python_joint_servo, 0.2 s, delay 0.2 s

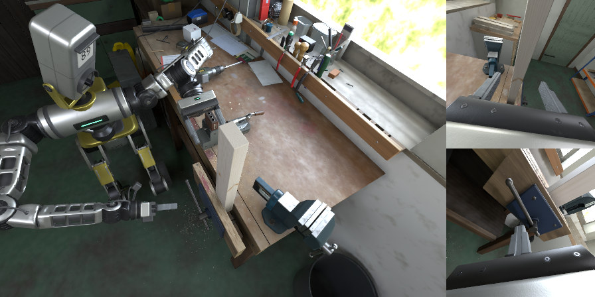R joints 87 17 -106 89 -33 2 -127, 491 157 836, 25 92 -31, 47 16 87, 0. L joints 9 115 26 118 -94 54 47, 461 331 1148, 92 0 -40, 0 -100 0, 80. Torso joints 253. Camera 802 163 1632, -48 30 -83, 47 88 5
right.servo_j([1.511, 0.300, -1.843, 1.556, -0.579, 0.039, -2.209])
right.gripper.move(0.000)
left.servo_j([0.162, 2.007, 0.454, 2.067, -1.634, 0.947, 0.819])
left.gripper.move(0.080)
torso.move(0.253)

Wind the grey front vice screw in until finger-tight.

finish()
